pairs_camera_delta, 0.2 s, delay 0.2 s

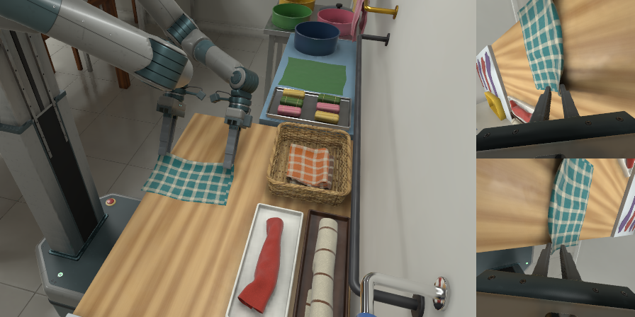R -231 -21 1156, -18 98 4, -17 1 -99, 22. L -29 19 1118, -18 98 3, 17 0 99, 22. Base. Camera 1616, 3 -74 -67

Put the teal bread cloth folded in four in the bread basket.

R: position x=+5 y=-27 z=-3 rotation rx=+1.3 ry=+0.2 rz=-0.1 | L: position x=+5 y=-27 z=-3 rotation rx=+1.3 ry=+0.2 rz=-0.1 | base forward=+0 left=+0 turn_left=+0.0
